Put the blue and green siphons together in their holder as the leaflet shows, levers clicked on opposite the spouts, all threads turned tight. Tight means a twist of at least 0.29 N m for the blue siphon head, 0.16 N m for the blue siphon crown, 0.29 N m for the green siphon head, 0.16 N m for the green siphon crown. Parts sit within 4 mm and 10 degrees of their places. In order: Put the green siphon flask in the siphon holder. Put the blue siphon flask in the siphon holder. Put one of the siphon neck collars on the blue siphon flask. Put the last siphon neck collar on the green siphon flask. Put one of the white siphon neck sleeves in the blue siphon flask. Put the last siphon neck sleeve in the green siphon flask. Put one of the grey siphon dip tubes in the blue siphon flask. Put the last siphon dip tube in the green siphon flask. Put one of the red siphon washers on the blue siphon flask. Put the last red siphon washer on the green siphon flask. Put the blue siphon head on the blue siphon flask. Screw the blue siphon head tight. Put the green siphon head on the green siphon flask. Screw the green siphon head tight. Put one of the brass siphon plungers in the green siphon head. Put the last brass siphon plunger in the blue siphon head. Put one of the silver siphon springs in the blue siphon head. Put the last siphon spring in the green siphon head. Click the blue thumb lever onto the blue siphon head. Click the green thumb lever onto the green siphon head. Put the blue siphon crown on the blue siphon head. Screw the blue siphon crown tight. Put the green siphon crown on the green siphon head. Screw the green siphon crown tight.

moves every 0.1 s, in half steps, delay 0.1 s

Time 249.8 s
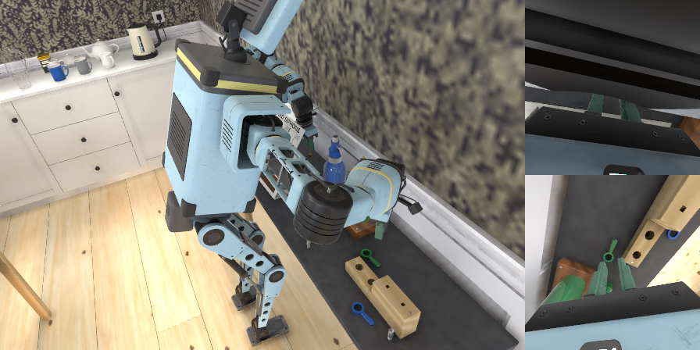C537 R559702437500600500454500411020e511623381 L524724588513599506540500408026e480634642

hold
L500500500500500500475
hold
hold
hold
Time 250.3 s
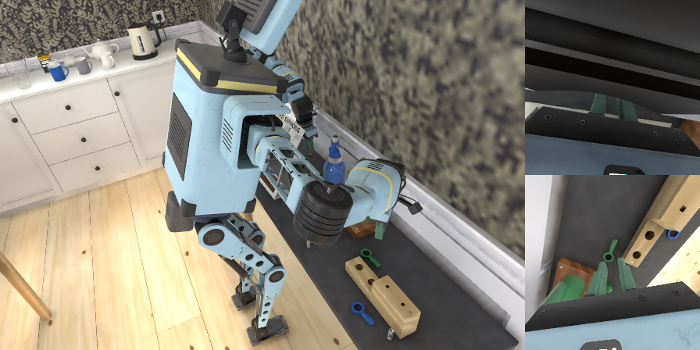C537 R559702437500600500454500411020e511623381 L524724588513599506540500408011e480634642

hold
hold
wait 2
R497500486500498500500 L498488499501498498500
R495500465498496499500 L497474501502490496500
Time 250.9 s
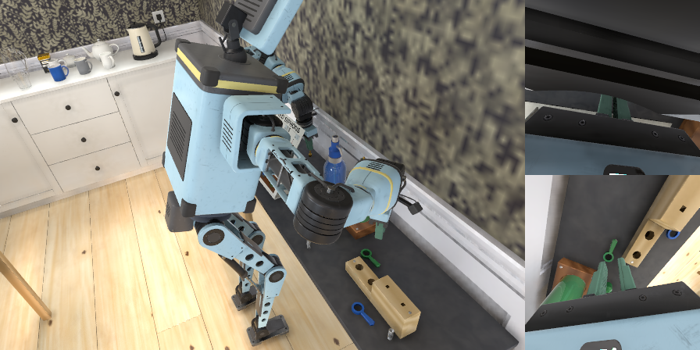C537 R559702437500600500454500411020e511623381 L524724588513599506540500409005e480634642

R492498438498484495500 L499456502503472488500
R489498415497470492513 L498446504507454483500e496484505
R487496399496462489500 L499438506511442481500e505480498
R488498392497456488500 L503434508512436483500e515480491
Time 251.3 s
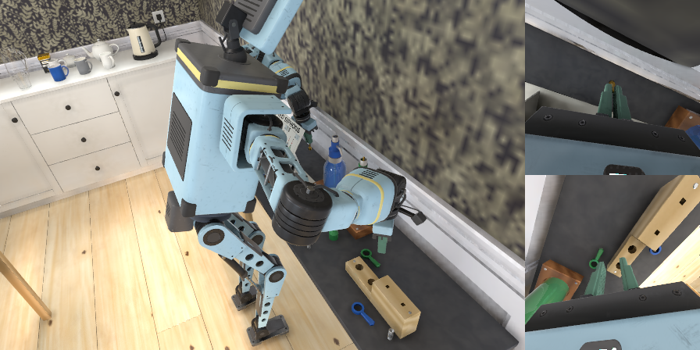C537 R558702422505600498469500405033e501619378 L523714588519597514562499421005e478631643

R488500392498454488500e415478494 L504436506510442487500e517482490
R489500395498454488500e423484497 L505440504508450491500e521480487
R489502395499454487500e432488501 L504440500507458494500e522476485
R489510395499456487500e445492502 L507438494503466499500e519470486
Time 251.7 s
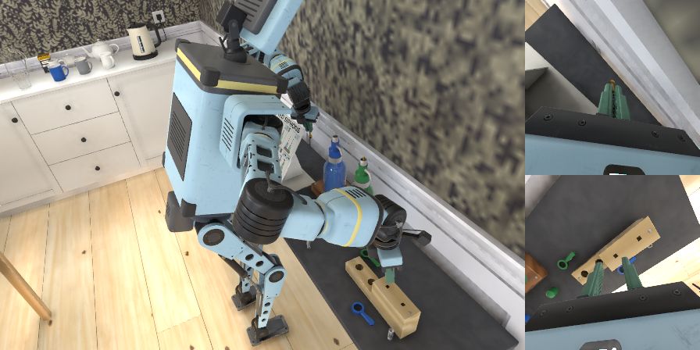C537 R556702399514599501502501400033e483614376 L524701590519594529588496453005e482627641

R487526399501456487500e460506502 L508426486497478501500e514462489
R487540409503456488500e476520500 L510414476495488502500
R491556435502464490500e494528498 L509408465491504505500
R495562461501476494500e512528497 L509406454488522508500
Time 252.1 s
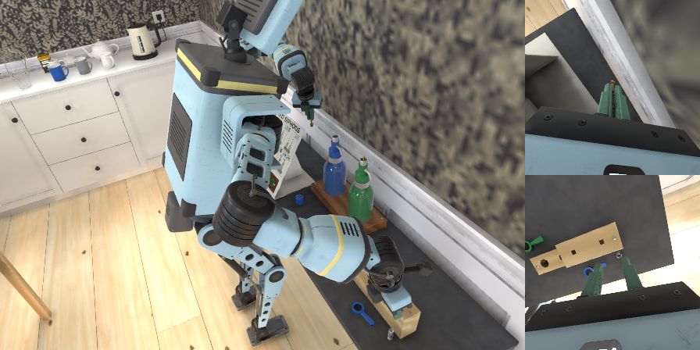C537 R554708379523597509532501405033e474615377 L526684586514595529594496465005e485619638

R499552482499486497500e514524497 L508410442486540511500
R498534495e512514498 L504416436486552511500
R500518500 L503420427488562512500
R500508500 L501426422490568513500
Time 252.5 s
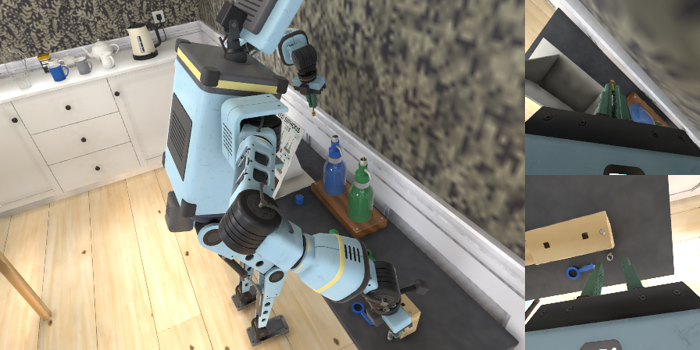C537 R553718375524597511541500409033e476621376 L527664573514598515578498438005e486609635

R500504500 L502434420494570513500
L505440419496572509500
L509448414499574508500
L513456410499574506500
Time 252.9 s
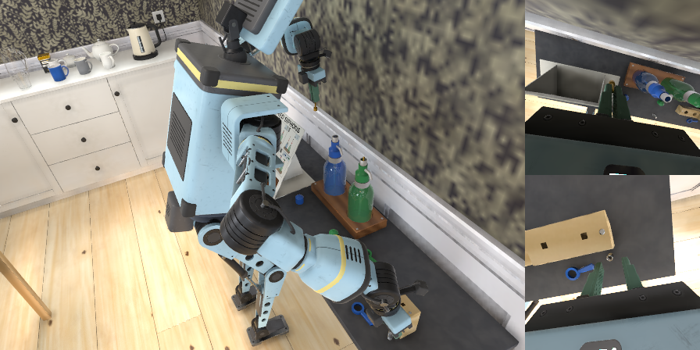C537 R553719375524597510540500409033e477621376 L528650556511599504536500407005e493603627

L520464404501572503500
L526474400500568500500
L534488401500560496500e539496416
L539502406501552494500e533502419
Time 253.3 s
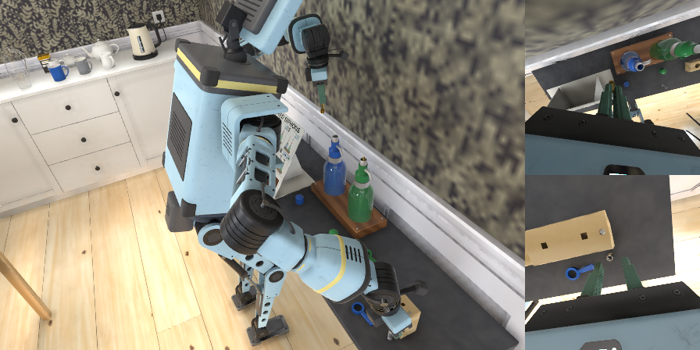C537 R553719375524597510540500408033e477621376 L532643535510599499484501401005e503601610

L536522422499540493500e526512435
L527538444498526495500
L516538474497512497500
L505530493498504499500
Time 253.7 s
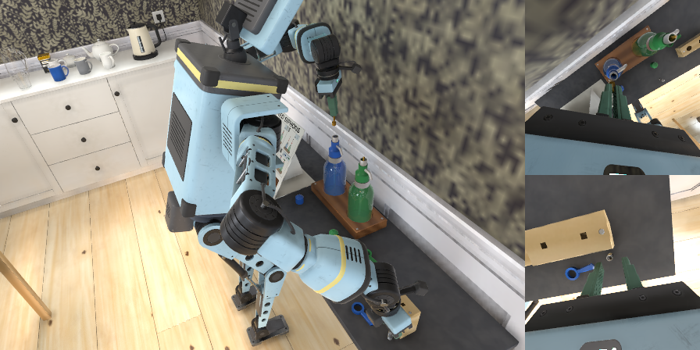C537 R553719375524597510540500408033e477621376 L539648520513599496459501409005e509603596

L502518501
L500508500
L500504500
hold
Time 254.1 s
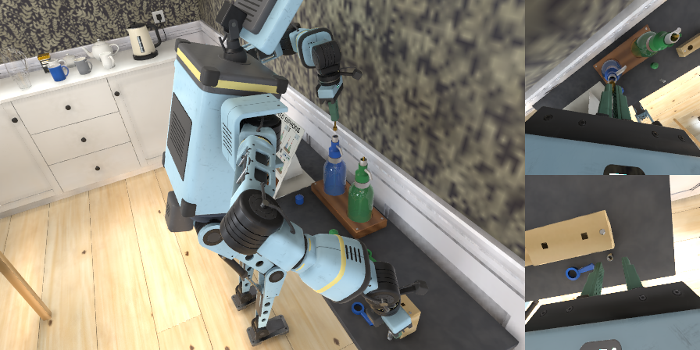C537 R553719375524597510540500409033e477621376 L539652520513599495459501409005e510606596

hold
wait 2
R503508503 L501510498
R506518507 L499522497
R509530510 L499530497
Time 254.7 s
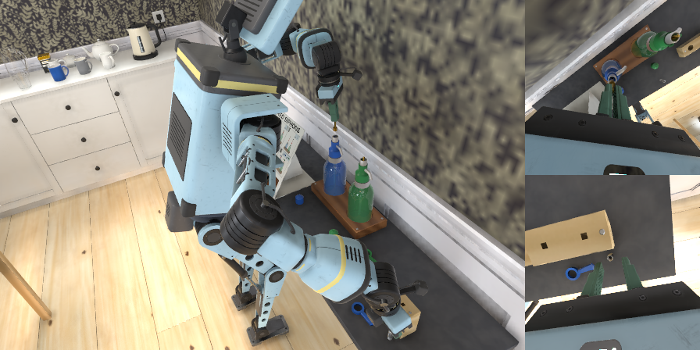C537 R553720376524597510540500408033e478621376 L540653520513599495459501409005e510607596

R510536511 L501530498
R506530507 L501530498
R501520503 L500532500
R499512502 L499536502
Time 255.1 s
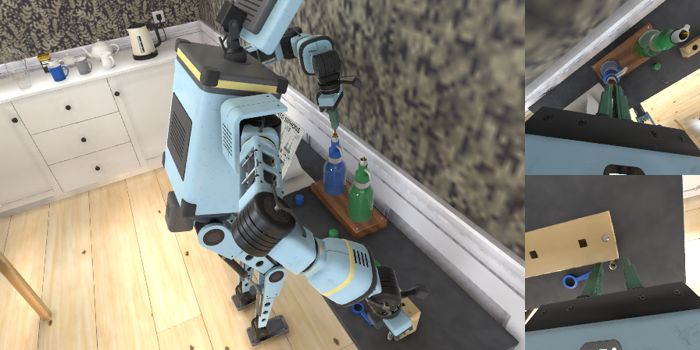C537 R555726378524597510540500409033e483623376 L540659519513599495459501409005e511610596

R499506502 L500538500
R500502500 L500532500
L500522500
L500510500
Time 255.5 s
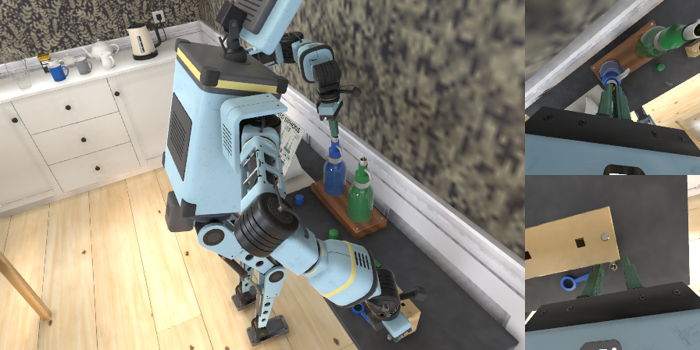C537 R555728378524597510540500408033e484623376 L540667519513599495459501409005e511615596

hold
R500500500500500500467
hold
hold
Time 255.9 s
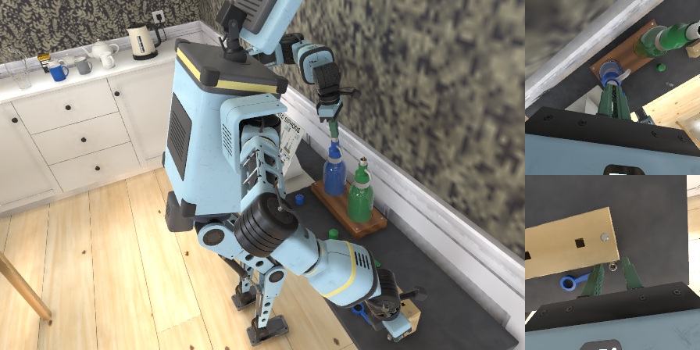C537 R555728378524597510540500408026e484623376 L540668519513599495459501409005e511615596

hold
hold
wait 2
L500500500500500500515
hold
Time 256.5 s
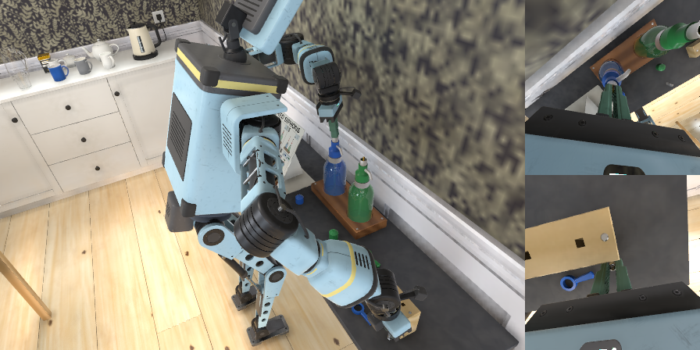C537 R555728378524597510540500408012e484623376 L540668519513599495459501409005e511615596

hold
hold
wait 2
R498486499 L500486500e498484499
R494470498 L499470502
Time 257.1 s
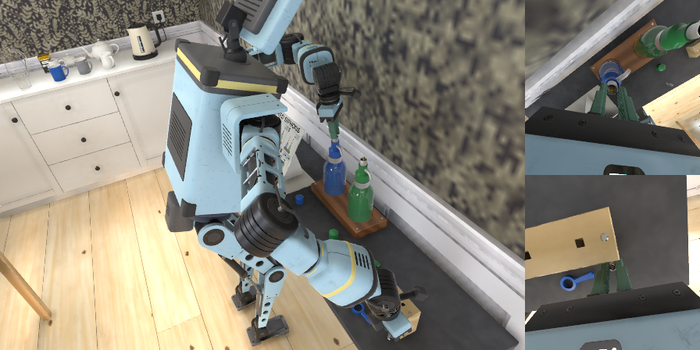C537 R555728378524597510540500408012e484623376 L540668519513599495459501409020e511615596

R494448498 L495446511502494501500
R496432498e460482502 L489432526503488503500
R500414500e455480504 L479438552501480507500
R500406500 L468458578500474509500
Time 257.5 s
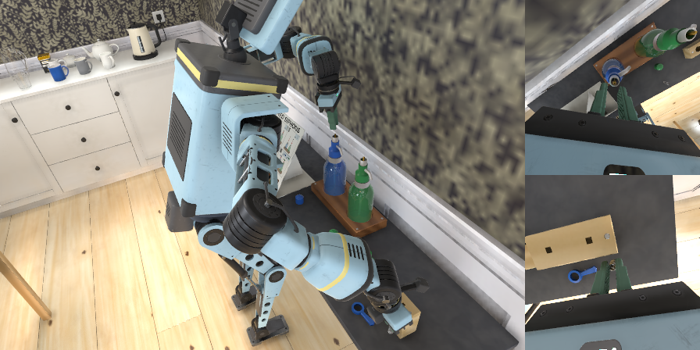C537 R554717377524597510540500408012e478620376 L538657522513599496463501407020e510609597

R502402505 L464480593500472509500
R506400511 L462498597502472510500e462498582
R514410532 L460510596502474510500e456500581
R525422552 L462514592502474510500
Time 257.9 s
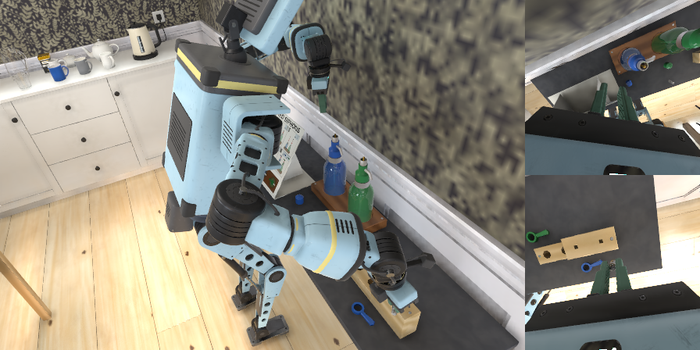C537 R555696378524597510540499409012e470614377 L531652540507600499482500402020e503606613

R536436572e519490497 L466514583500478509500
R541448586 L471514570501482507500
R543452591 L481506548500490504500
R541454590503502499500 L488504528501496503500
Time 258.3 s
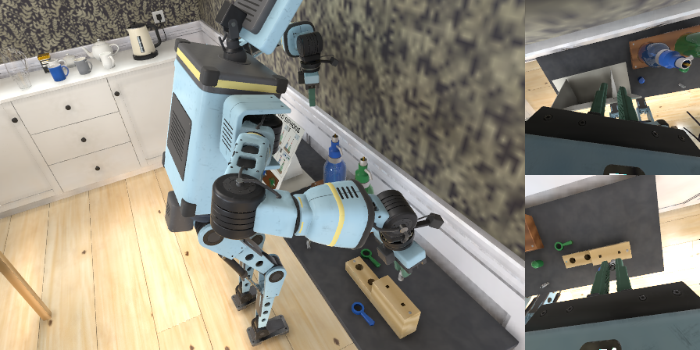C537 R561682393524597510541500409012e473611377 L524655558501600500498500400020e493608628

R542452588 L494502513
R542452588e564512499
R543452591e574518501
R543452591e581522505
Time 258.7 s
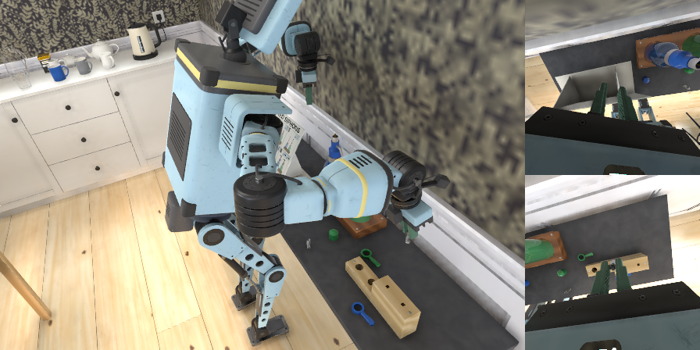C537 R569671412524597511540500408012e485611377 L522655562500600501500501400020e490609631

R538456582
R531464568
R522474549
R515482531
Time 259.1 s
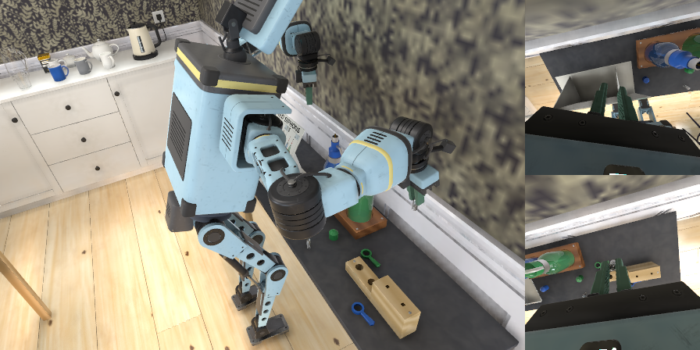C537 R577662429524597510540500408012e501615379 L522655562500600501500501400020e490609631

R507492514
hold
hold
B497498500
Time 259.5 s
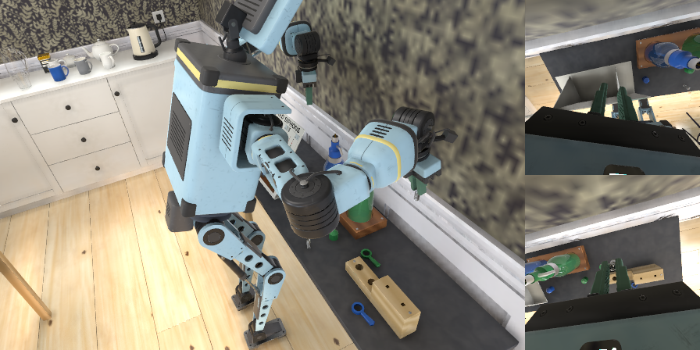C537 R579659433524597511540500408012e506616380 L522655562500600501500501400020e490609631

B488494500
B477489500
B465484501
B455479501
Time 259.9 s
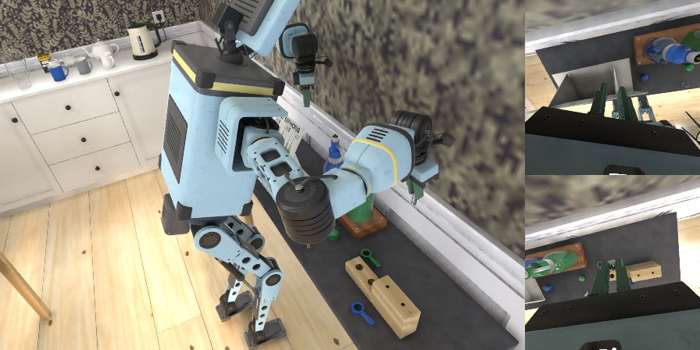C537 R575660428524597510540500408012e502616376 L518655557500600500500500400020e487609627

B448475500
B444473500
B443473501
B446474501
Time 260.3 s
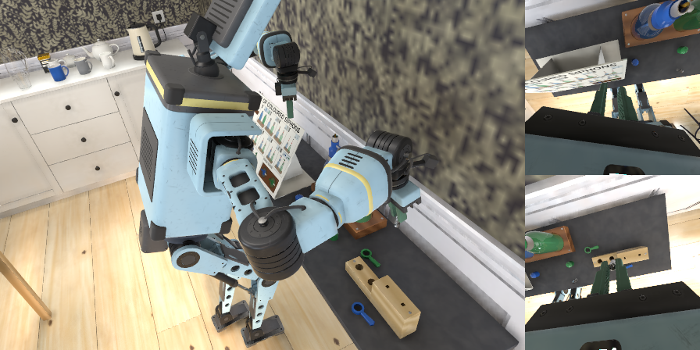C537 R558659409524597511540500408012e487616358 L501655537500600501500501400020e471609609

B450476500
B457479500
B467484501
B478489501
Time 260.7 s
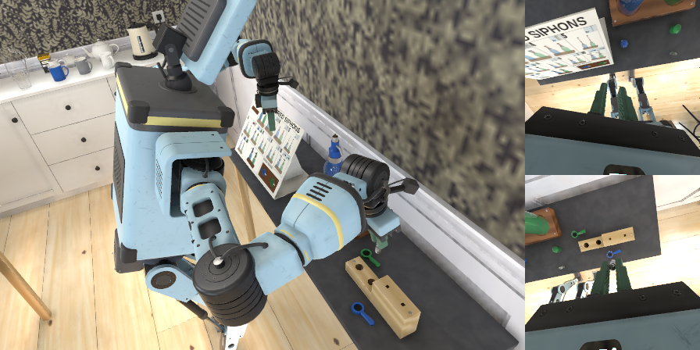C537 R543659391524596511540500408012e471616339 L485655519500600501500501400020e455609591

B490495500
hold
hold
hold
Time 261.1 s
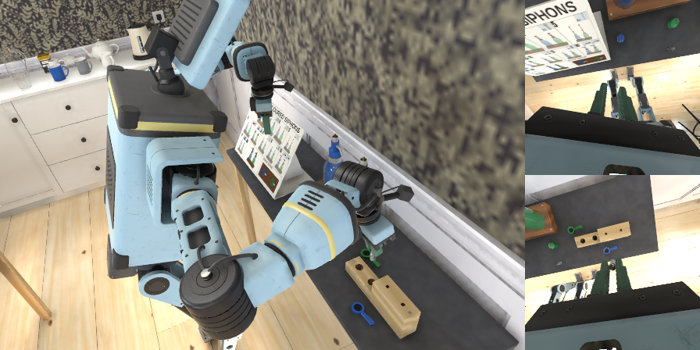C537 R541659388524596511540500408012e467616334 L483655517500600501500501400020e451609586

hold
hold
hold
hold
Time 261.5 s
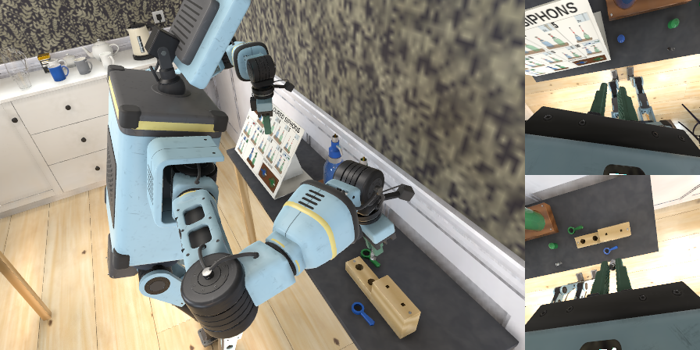C537 R541659388524596511540500408012e467616334 L483655517500600501500501400020e451609586

R500486504 L497514501500496500500
R499470513 L496528500500492500500
R500456539 L494544499500484500500
R502448569 L491554500498480499500
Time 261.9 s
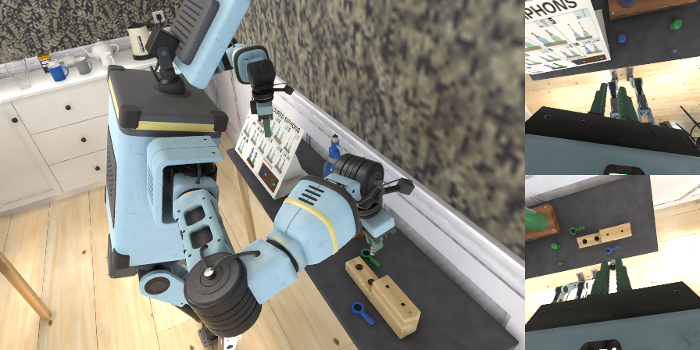C537 R540655390524597511540500408012e468617335 L482659517500600501505501400020e451611586

R504452591 L493548501498484499500
R502464599 L497530501500490500500
R501472603 L498514499
R502476606 L498502499500498500500
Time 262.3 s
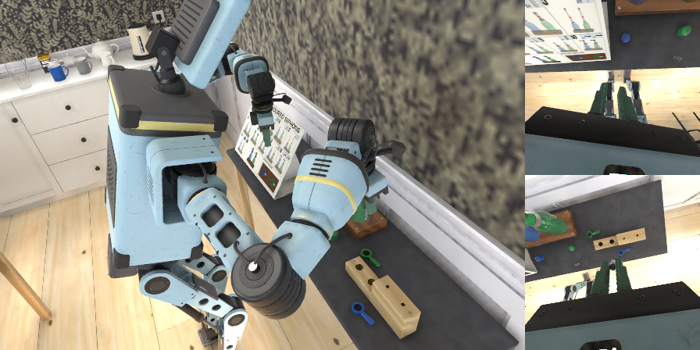C537 R541646410524597510540500409012e485621342 L481668517500600500515500401020e451616587

R500482609e591510575
R502486610
R502486610e578496587
R500490609502500501500e565482585
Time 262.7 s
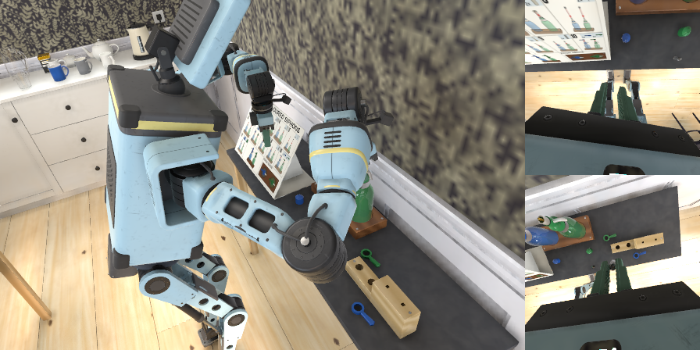C537 R541642433524597510540500409012e505623358 L481668517500600500516500401020e451616587

R499490611e553464582
R502490610e544454583
R503494608e540464588 L500502500
R500494609e537474595
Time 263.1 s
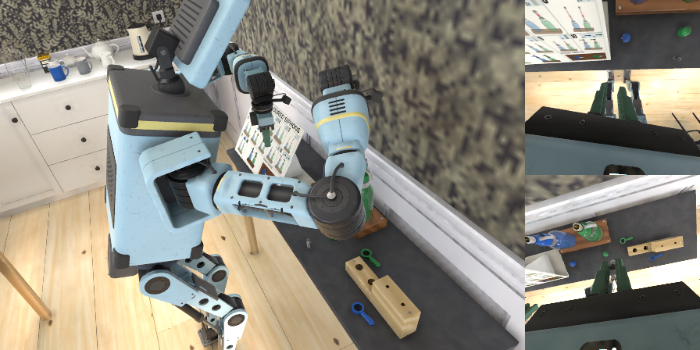C537 R540640456524597510540500408012e518617377 L481668517500600500516500401020e451616587

R500494609e528468595
R500498609e521468597
R500498609 L500500500
R500504609
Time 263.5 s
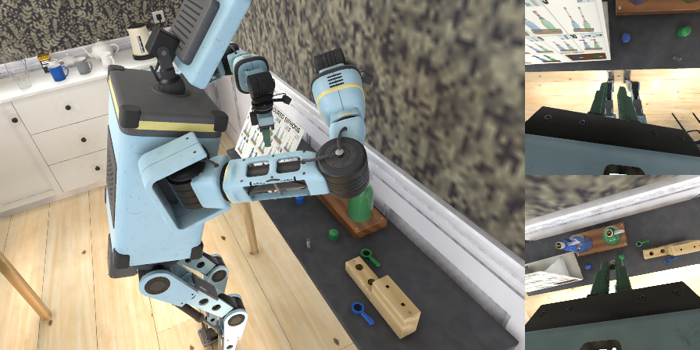C537 R540639480524597510540500408012e524610398 L481668517500600500516500401020e451616587

R502506610
R502510610
R501518607
R500528600e487502595
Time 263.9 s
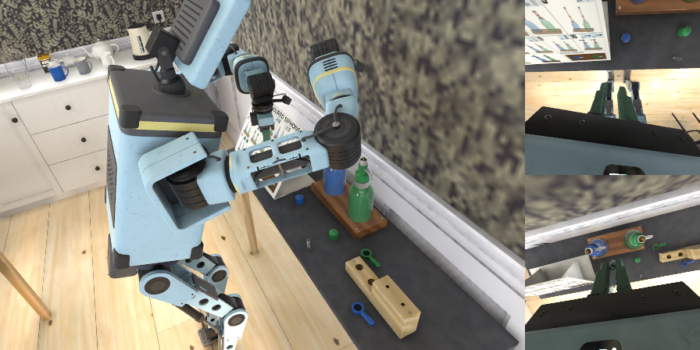C537 R540640503524597510540500408012e525609421 L481668517500600500516500401020e451616587

R499544581e487510573
R502552555
R501548527
R501534507
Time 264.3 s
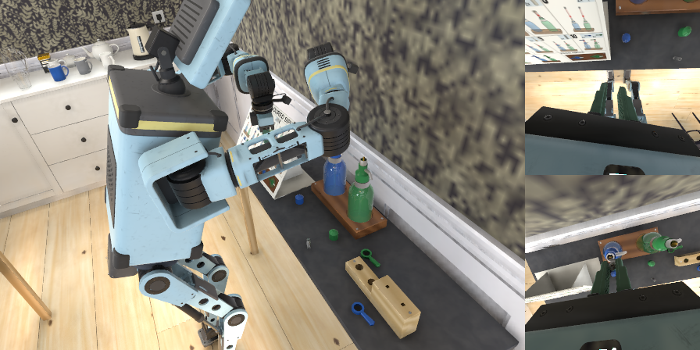C537 R540650519524597510540500408012e522611437 L481668517500600500516500401020e451616587

R500518500
R500510500
hold
hold
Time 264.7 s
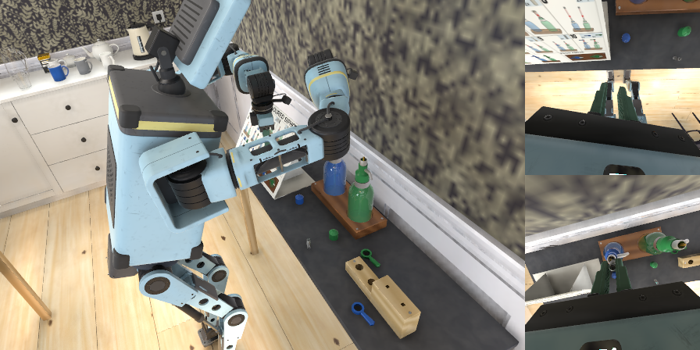C537 R540653519524597511540500408012e523614437 L481668517500600500516500401020e451616587

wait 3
R498510505 L500514500
R498522510 L500532500500502500500
R498528510 L500556500500504500500
R498528504 L500566500500504500500
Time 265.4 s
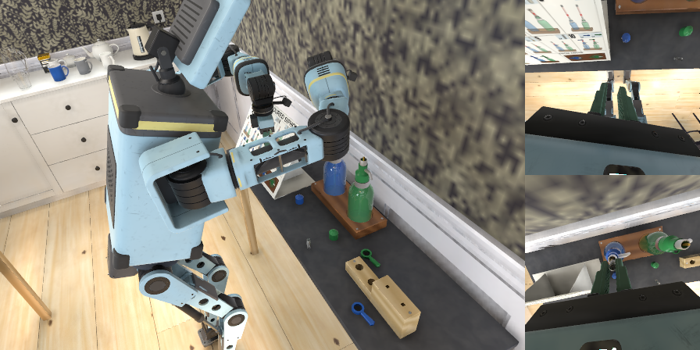C537 R540655520524597511540500408012e523615438 L481671517500600500515500401020e451618587

R500526500 L498554499
R500524500 L498534499500502500500e499512502
R500528500 L500516500
R500534500 L500506500
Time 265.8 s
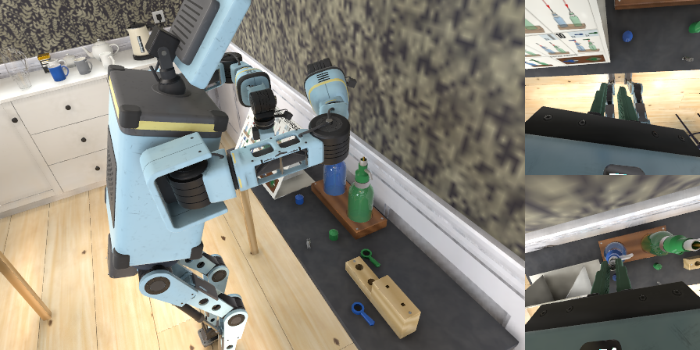C537 R540661521524597511540500408012e523618438 L481682517500600500513500401020e451624587

R500530500
R500522500
R500512500
hold
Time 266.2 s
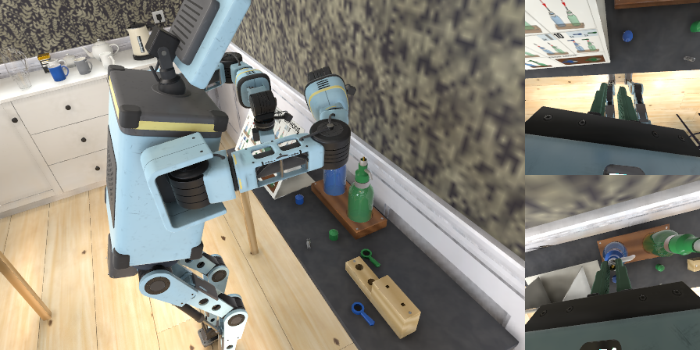C537 R540667521524597511540500408012e523622438 L481683516500600500513500401020e451624587

hold
R500502500
R500500500498500499515
hold
hold
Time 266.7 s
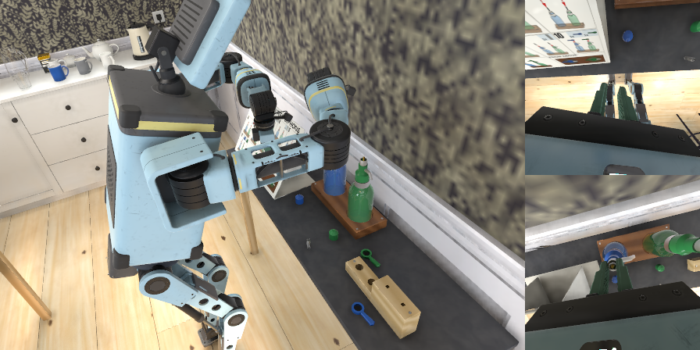C537 R539667521524597510540500408022e523622438 L481683516500600500513500401020e451624587

hold
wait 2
R500486500e500486496
R499470497
R492456483
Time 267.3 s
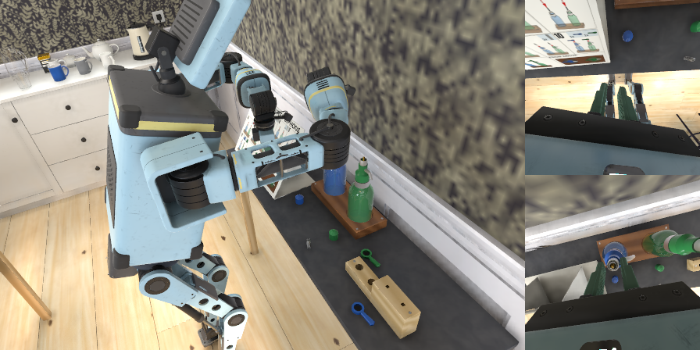C537 R540666521524597510540499408027e523621438 L481683517500600500513500401020e451624587

R484456467499500502507
R471482441498500505500
R463516420497500507500
R458542412496500509500e514522414
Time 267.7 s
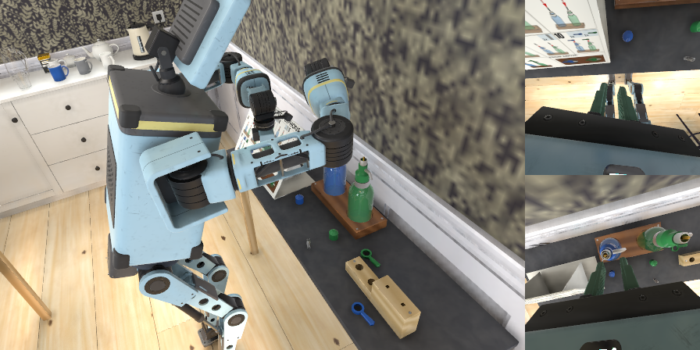C537 R536659514523597509540499408027e524617432 L481683517500600500513500401020e451624587

R457554413496500509500
R456562415496500509500
R457564418495500511500
R459566419495500511500
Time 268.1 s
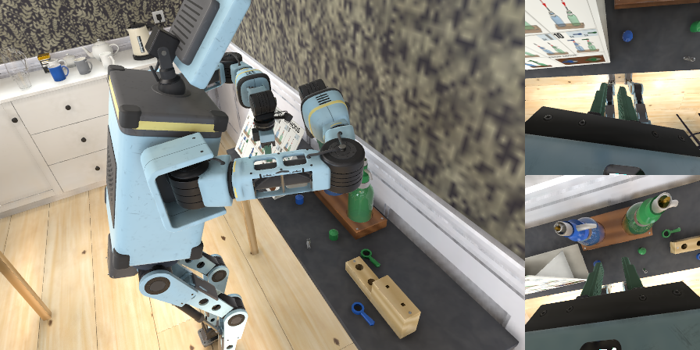C537 R527669495517598507540500409034e527623414 L481683516500600500513500401020e451624587

R461568420496500509500
R462570422496500509500
R462572422496500509500e482528431
R465574426496500509500
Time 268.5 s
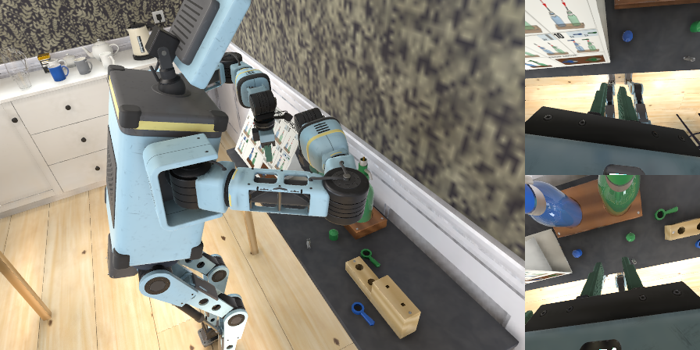C537 R519684478510599504540500409034e525632399 L481683516500600500513500401020e451624587

R464578427496500509500
R465582435496500509500
R471586441496500509500
R480584456495500507500
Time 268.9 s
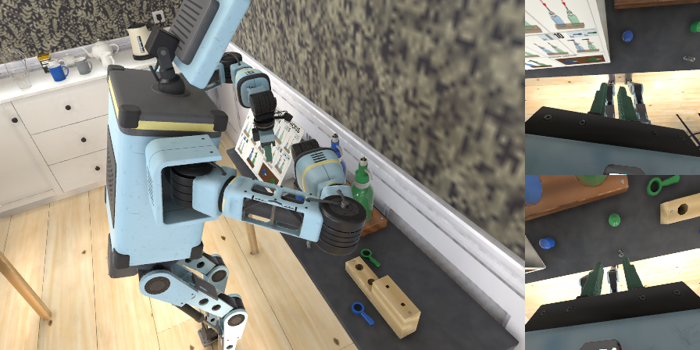C537 R512701463504600502540500408034e520639385 L481683516500600500513500401020e451624587

R486576472e489526486
R493556486499500502500
R498534495
R500518500
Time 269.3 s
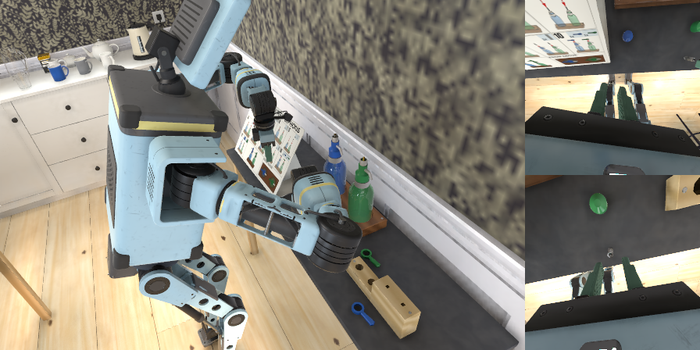C537 R508716456500600500540500408034e517645381 L481683517500600500513500401020e451624587

R499508502
R502502501
hold
R500500500
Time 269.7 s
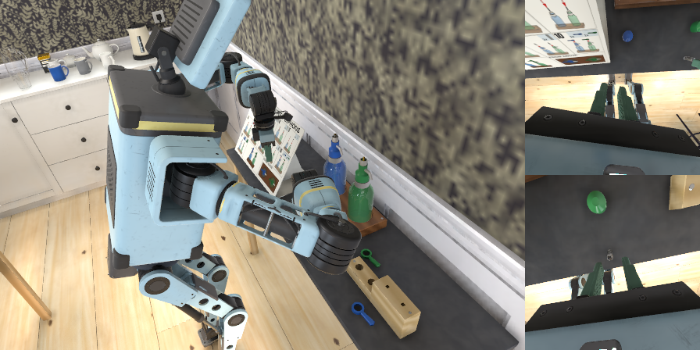C537 R508719456500600500540500408034e516646381 L481683517500600500513500401020e451624587

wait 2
R499508502
R498516504
R499526506
R499530506
